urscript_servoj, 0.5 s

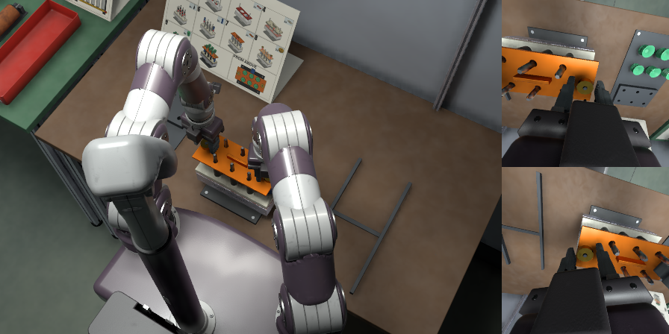R joints -41 36 33 84 0 27 -163, 370 84 182, 0 0 -100, -41 91 0, 40. L joints 15 23 41 102 0 13 163, 369 271 182, 0 0 -100, 3 100 0, 40. Torso joints 914. Base. Camera -228 -276 1573, 38 26 -89, 52 -85 -3
servoj([-0.7235, 0.6303, 0.5707, 1.4604, -0.0065, 0.4779, -2.8400]) # right
rq_move(147) # right
servoj([0.2572, 0.4022, 0.7149, 1.7880, 0.0083, 0.2324, 2.8439]) # left
rq_move(147) # left
set_torso([0.914])
set_base([0.000, 0.000, 0.0000])

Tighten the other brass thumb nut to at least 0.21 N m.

servoj([-0.7182, 0.6316, 0.5703, 1.4609, 0.0113, 0.4772, -1.9594]) # right
rq_move(255) # right
servoj([0.2596, 0.4000, 0.7190, 1.7860, 0.0217, 0.2300, 1.9265]) # left
rq_move(255) # left
